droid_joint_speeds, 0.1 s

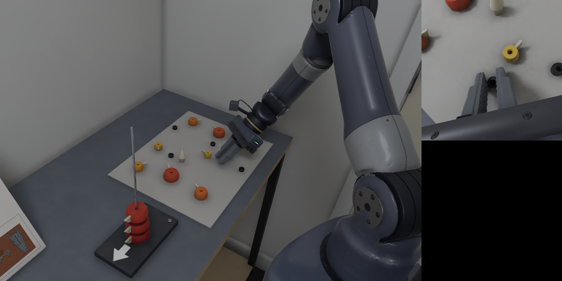R joints 20 56 90 55 54 44, 517 -8 17, 16 64 -75, 96 -27 -2, 15. Torso joints 466. Base. Camera -69 516 661, 62 -51 -60, -58 -81 8

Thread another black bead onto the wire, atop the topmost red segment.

[-0.02, -0.28, 0.08, -0.10, 0.11, 0.20, 1.00, 0.001, 0.000, 0.000, 0.00]
